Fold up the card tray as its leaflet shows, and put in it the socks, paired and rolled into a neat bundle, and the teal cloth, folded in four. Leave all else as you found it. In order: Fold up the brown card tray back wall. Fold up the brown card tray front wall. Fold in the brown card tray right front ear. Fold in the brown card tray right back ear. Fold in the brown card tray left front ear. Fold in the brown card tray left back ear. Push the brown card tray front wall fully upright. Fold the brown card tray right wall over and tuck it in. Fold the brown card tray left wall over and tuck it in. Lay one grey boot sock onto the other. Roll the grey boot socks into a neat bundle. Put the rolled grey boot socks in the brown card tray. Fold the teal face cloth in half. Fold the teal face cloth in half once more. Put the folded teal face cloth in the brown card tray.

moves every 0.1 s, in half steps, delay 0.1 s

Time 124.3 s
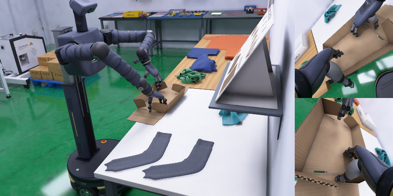C525 R499691619501600499577500563083t515499625i522595626m504599624r487597621l473596607e435585576 L492674668479597511415477547096t515512623i521394624m504394625r488393621l472395602e495611754

L515564488e501524481
L530550481501500503500e501518479
L535530481e502510484
L531514484
L521506490
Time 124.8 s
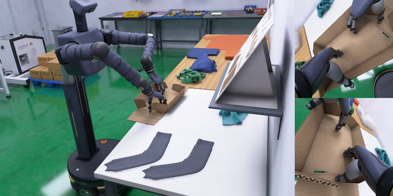C525 R499691619501600499577500563083t515499625i522595626m504599624r487597621l473596607e435585576 L497685664477596513415474546096t515515622i521394624m504394625r488393621l472395602e496615749

Lt500496501
L505504498t500495502
Lt500495502
Lt500494502
L504510500
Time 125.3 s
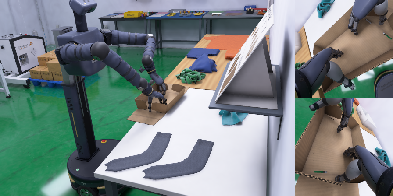C525 R499691619501600499577500563083t515499625i521595626m504599624r487597621l473596607e435585576 L498685664477596513415474546096t515516622i521394624m504394625r488393621l472395602e496615748

L504516500t500492502
L503520499
L503524499t501491503
Rt501500500 L504526500t501490503
L506522500
